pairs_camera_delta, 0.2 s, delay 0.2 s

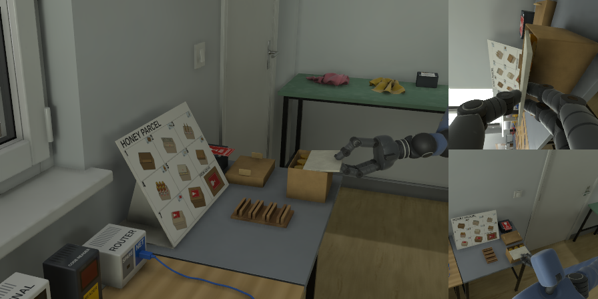R 361 33 1570, -98 18 -7, 14 92 36, 0, tips 0 -13 176, 15 11 178, -15 10 178. Base. Camera 661, 2 -94 -33

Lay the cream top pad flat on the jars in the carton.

position x=+0 y=+3 z=+2 rotation rx=-2.1 ry=+0.2 rz=+0.9 grip=-1 thumb thumb_x=+0 thumb_y=+1 thumb_z=+0 index index_x=+0 index_y=-1 index_z=+0 middle middle_x=+0 middle_y=-1 middle_z=+0 | base forward=+0 left=+0 turn_left=+0.0
